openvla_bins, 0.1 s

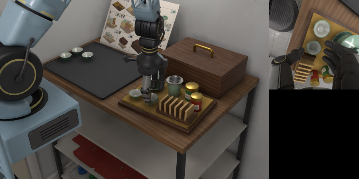R 63 4 1336, 4 81 59, 30 -57 76, 64, tips 0 -44 176, 30 42 178, 0 43 178, -30 42 178. Base. Camera 838, -3 -83 -56

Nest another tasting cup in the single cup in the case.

126 119 124 128 130 129 111 128 127 128 128 129 128 128 128 128 128 130 128 128 128 128
